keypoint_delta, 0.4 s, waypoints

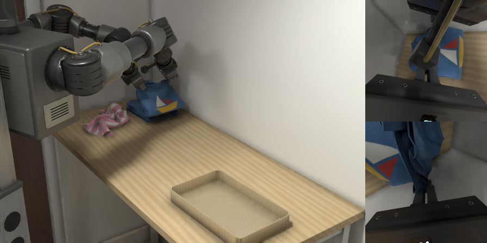R -55 735 2070, 15 80 57, -52 -43 74, 7. L -167 729 1997, 30 72 62, 51 43 -74, 7. Base. Camera 867, 0 41 91, 100 0 0

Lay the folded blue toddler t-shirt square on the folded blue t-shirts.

R491531511488492517494492509 L490535512488491517494491509 B500500500
